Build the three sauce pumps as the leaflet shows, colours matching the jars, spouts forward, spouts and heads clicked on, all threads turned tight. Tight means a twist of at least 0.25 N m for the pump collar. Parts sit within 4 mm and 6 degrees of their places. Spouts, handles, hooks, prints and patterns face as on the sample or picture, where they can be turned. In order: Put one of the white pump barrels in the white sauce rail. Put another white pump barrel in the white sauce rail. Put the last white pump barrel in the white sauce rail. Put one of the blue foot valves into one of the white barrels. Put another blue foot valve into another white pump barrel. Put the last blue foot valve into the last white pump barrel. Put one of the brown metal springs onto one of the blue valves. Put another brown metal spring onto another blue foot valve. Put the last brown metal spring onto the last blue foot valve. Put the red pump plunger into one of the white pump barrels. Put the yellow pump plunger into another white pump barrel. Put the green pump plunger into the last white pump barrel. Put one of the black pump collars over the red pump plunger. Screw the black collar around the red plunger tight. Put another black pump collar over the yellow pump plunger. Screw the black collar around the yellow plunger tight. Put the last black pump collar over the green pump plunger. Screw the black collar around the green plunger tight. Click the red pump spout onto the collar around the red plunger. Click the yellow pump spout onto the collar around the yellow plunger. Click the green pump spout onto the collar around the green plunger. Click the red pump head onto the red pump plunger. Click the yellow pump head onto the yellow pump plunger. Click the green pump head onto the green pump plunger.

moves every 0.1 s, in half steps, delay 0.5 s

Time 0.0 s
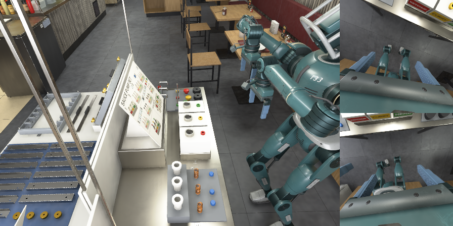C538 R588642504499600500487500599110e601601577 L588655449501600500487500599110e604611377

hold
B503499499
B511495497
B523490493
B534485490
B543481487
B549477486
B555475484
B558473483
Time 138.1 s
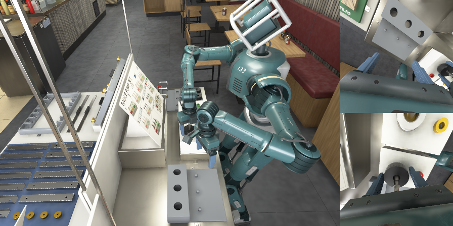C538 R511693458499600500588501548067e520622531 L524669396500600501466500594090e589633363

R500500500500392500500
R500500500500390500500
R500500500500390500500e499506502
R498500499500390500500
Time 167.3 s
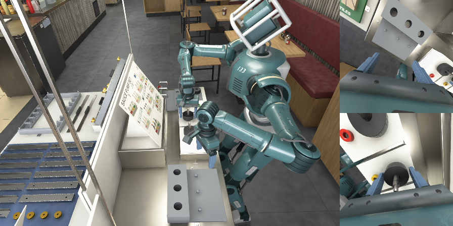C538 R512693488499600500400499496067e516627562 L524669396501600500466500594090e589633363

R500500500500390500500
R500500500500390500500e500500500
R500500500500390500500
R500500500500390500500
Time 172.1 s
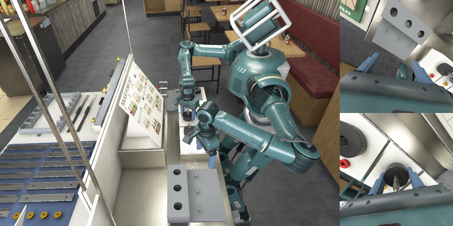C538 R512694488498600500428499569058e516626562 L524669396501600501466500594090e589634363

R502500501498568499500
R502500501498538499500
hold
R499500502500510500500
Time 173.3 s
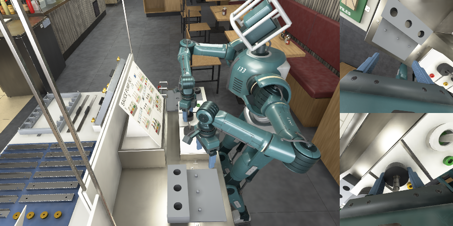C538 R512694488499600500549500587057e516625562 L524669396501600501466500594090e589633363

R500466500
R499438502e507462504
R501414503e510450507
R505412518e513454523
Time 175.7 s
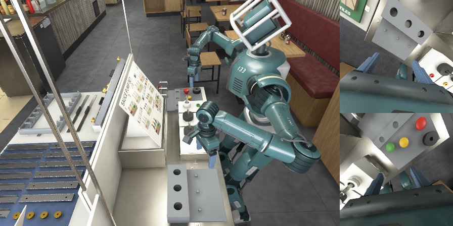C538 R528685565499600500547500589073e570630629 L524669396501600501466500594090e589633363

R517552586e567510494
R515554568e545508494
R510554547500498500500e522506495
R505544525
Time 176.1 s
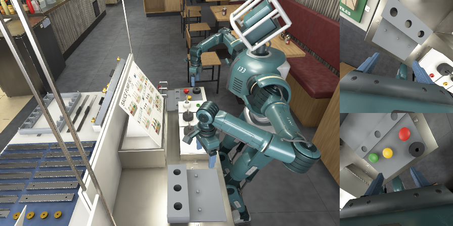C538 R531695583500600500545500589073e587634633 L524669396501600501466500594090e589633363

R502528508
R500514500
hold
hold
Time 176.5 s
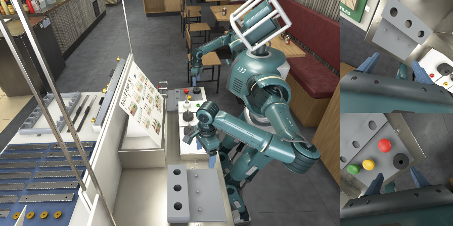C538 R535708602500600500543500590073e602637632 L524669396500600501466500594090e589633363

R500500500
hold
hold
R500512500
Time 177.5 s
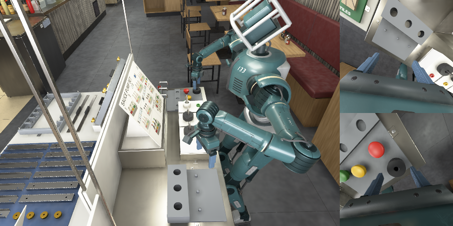C538 R536715604500600501543500590073e602636632 L524669396501600501466500594090e589633363

R500512500
hold
R500500500
R500500500500500500460
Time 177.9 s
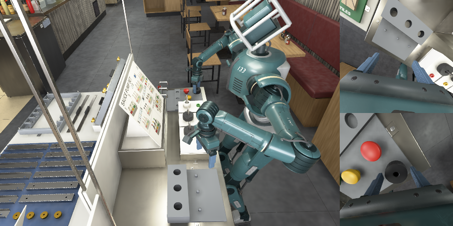C538 R536723604500600501543499591073e598636633 L524669396501600501466500594090e589633363

R500500500500500500460
R500500500500500500460
R500500500500500500460
R500496500500500500490
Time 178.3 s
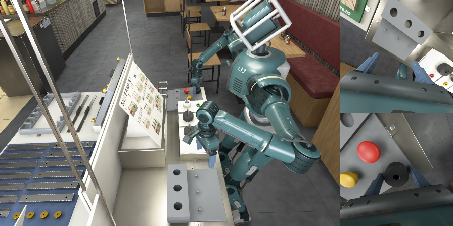C538 R536725604500600501543499590073e596636633 L524669396501600501466500594090e589633363

R500482500500500500490
R499464497500500500490
R498444489
R494432479
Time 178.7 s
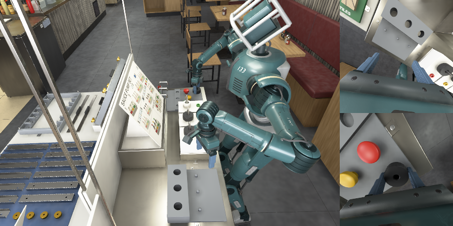C538 R536725604500600501543499590057e596636633 L524669396501600501466500594090e589633363

R492440476500496500500
R493458474501490498500
R492470468501482498500
R488470461500476500500
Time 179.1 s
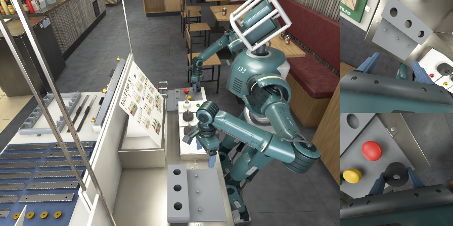C538 R536718603500600501543500590057e599636633 L524669396501600500466500594090e589633363

R482460440500470500500
R477450422500466500500
R475446411500464500500
R473446410500464500500e404478489 Le499500502
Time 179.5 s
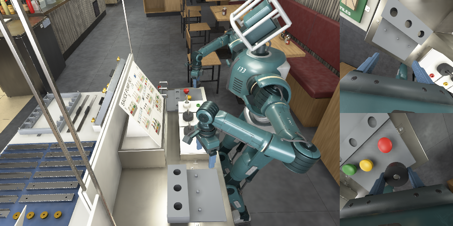C538 R534708597500600501536499593057e598636633 L524669396501600500466500594090e589633363

R473446410498464499500
R473444410498464499500
R474444409498464499500
R474444409500464500500
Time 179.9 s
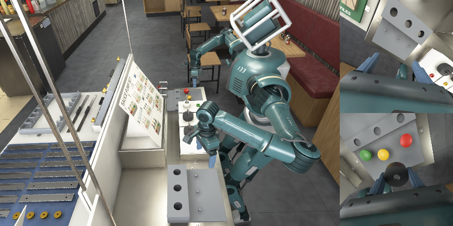C538 R530697581499600501512499599057e583634632 L524669396501600500466500594090e589633363

R473446410500464500500e407458445
R473446410499464502500e415454436
R471444409497464501500
R473444410498464499500
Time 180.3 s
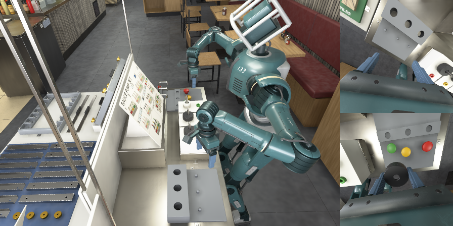C538 R525687564500600501488499599057e567629628 L524669396500600500466500594090e589633363

R474448416500466500500
R477454422500470500500
R483466443500474500500
R489480462497478501500
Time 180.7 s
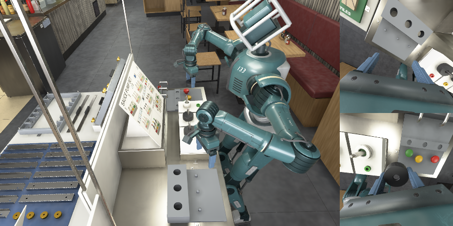C538 R519675544499600501462499592057e546620616 L524669396501600500466500594090e589633363

R491492470497482501500
R490506475500484500500
R493532481500482500500e487510484
R496554488500480500500e488520492
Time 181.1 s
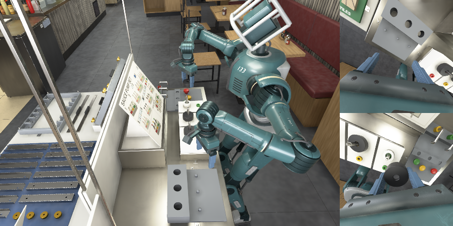C538 R514664526500600501441499581057e532613600 L524669396501600500466500594090e589633363

R499548494499482502500
R501532498499488502500
R502516501
hold
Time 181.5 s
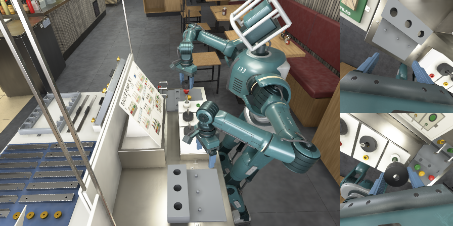C538 R512663519499600500430499571057e528613593 L524669396501600500466500594090e589633363

hold
hold
hold
R500512500
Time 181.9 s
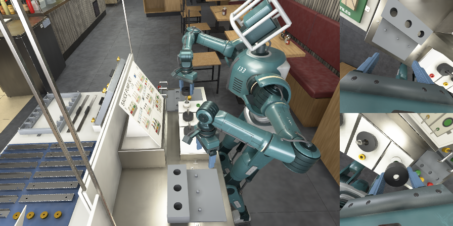C538 R512673518499600500422499563057e526617592 L524669396501600500466500594090e589633363

R500526500
R500534500
R500534500
R500536500
R500538500
R500542500
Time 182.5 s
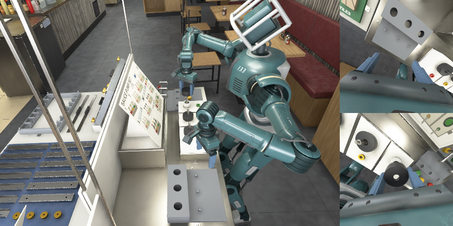C538 R512675518499600500422499563057e526618592 L524669396501600501466500594090e589633363

R500544500
R500536500
R500524500
R500512500
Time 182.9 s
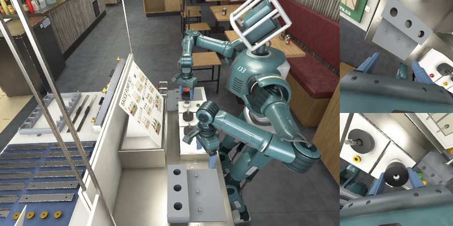C538 R512681518499600500422499563057e525621592 L524669396501600501466500594090e589633363

hold
R500504500500500500500
hold
R500504500500504500500e500496500
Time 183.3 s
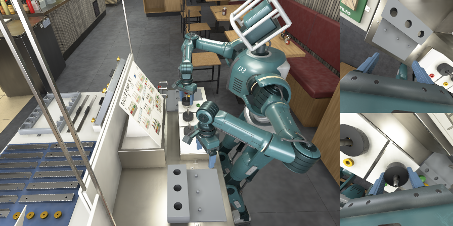C538 R512691518499600500422499563057e524627592 L524669396501600501466500594090e589633363

R499504502500522500500e502492501
R499504502500546500500
R499504502500572500500
R499504502500592500500
R499504502500602500500
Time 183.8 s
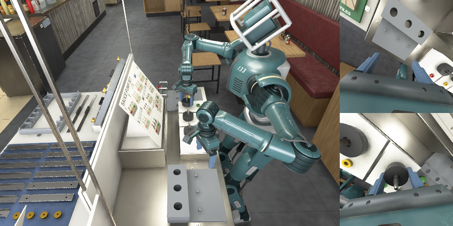C538 R512691518499600500422499563057e524627592 L524669396500600500466500594090e589633363

R499504502500604500500e500496500
R499504502500602500500
R499504502500602500500
R499504502500602500500
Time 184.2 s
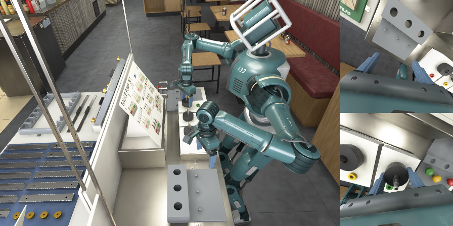C538 R512691518499600500461499592057e525626592 L524669396500600501466500594090e589634363

R499504502500602500500e502492501
R499504502500602500500
R499504502500600500500
R499504502500582500500
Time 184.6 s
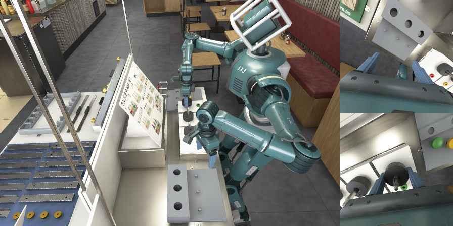C538 R512691518499600500535500594057e525625591 L524669396500600501466500594090e589633363

R499504502500562500510
R499504502500536500500
hold
hold
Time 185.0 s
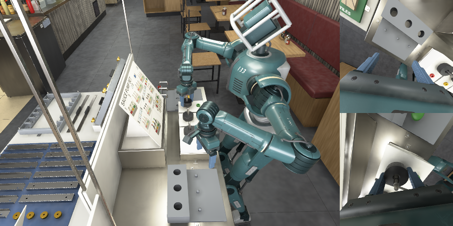C538 R512692518499600500585501553057e525624591 L524669396501600501466500594090e589634363

R500500500500496500500
R500500500500476500500
R500500500500450500500
R500498500500420500500e500496500
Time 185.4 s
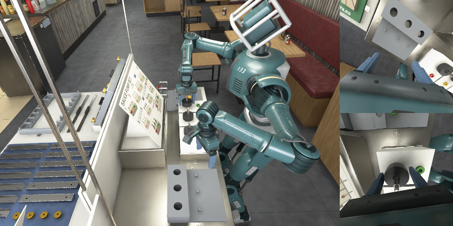C538 R512692518499600500599501517067e525625591 L524669396501600501466500594090e588634363

R500500500500402500500
R500500500500392500500
R500500500500390500500
R500500500500390500500e500500500
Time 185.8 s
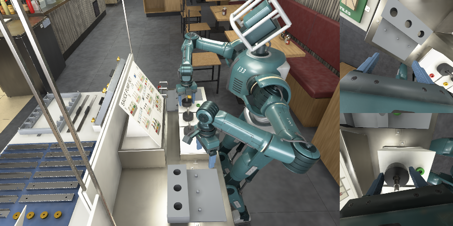C538 R512692518499600500594501535067e525625591 L524669396501600501466500594090e588634363

R500500500500392500500
R500500500500392500500
R500500500500390500500e500502500
R500500500500390500500
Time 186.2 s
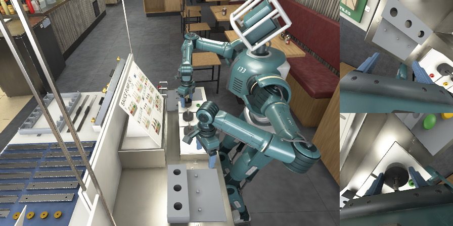C538 R512692518499600500542500591067e525626592 L524669396501600500466500594090e589633363

R500500500500390500500
R500500500500390500500e500500500
R500500500500392500500
R500500500500390500500
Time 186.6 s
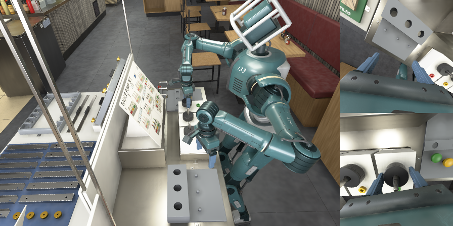C538 R512692519499600500464500593067e525626592 L524669396501600500466500594090e589633363

R500500500500390500500e499500497
R500500500500390500500
R500500500500390500500
R500500500500390500500e500500500
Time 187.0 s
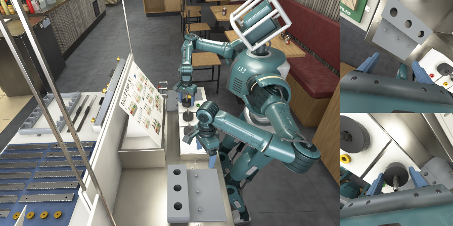C538 R512692518499600500407499537067e524627592 L524669396500600501466500594090e589633363

R500500500500392500500
R500500500500392500500
R500500500500390500500e500500500
R500500500499390502500
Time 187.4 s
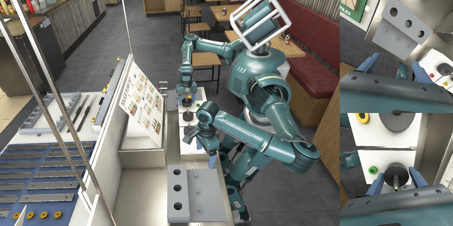C538 R512692518499600500410500457067e524627592 L524669396501600501466500594090e589633363

R500500500499390502500
R500500500500390500500e500500500
R500500500500390500500
R500500500500390500500
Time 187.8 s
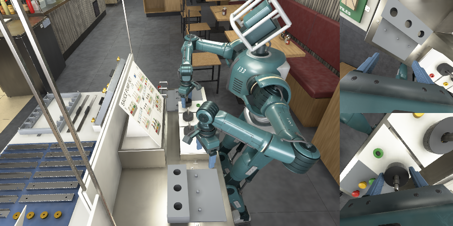C538 R512692518500600500459500409067e524628592 L524669396501600501466500594090e589634363

R500500500500394500500e500500500
R500500500500412500500
R500500500500434500500
R500500500500464500500
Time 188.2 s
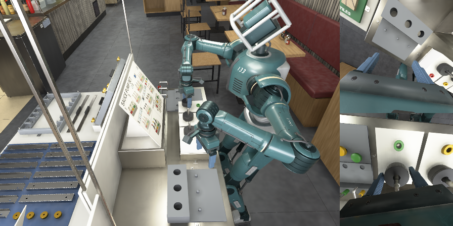C538 R512692518499600500539501408067e524628592 L524669396500600500466500594090e588634363

R500500500500488500500
hold
R500500500500500500460
R500500500500500500460
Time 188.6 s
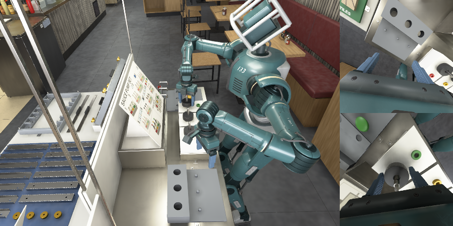C538 R512692518499600500590501456067e524628592 L524669396500600501466500594090e589633363

R500500500500500500460
R500500500500500500490
R500500500500500500490
R500500500500500500490
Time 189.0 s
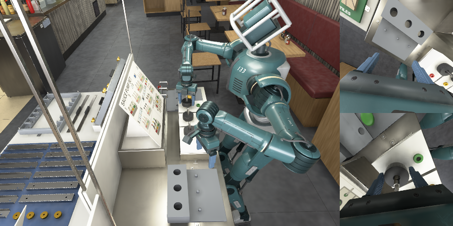C538 R512692518499600500594501466063e524628592 L524669396501600501466500594090e589634363

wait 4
R500500500500526500500
R500500500500554500500
R500502500500580500500e500496500
R500502500500600500500
R499502502500608500500
R499502502500608500500e499498497
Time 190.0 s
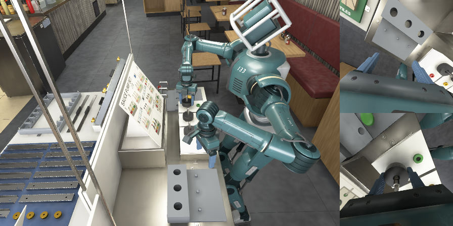C538 R512692518499600500594501466058e524628592 L524669396501600501466500594090e589634363

R499502502500608500500
R499502502500610500500
R499502502500610500500e499498497
R499502502500610500500
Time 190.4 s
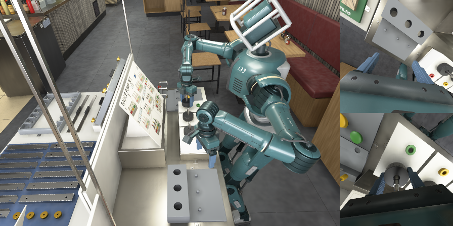C538 R512692518499600500553501415058e524628592 L524669396500600501466500594090e589633363

R499502502500610500500
R499502502500610500500e502494501
R499502502500608500500
R499502502500608500500
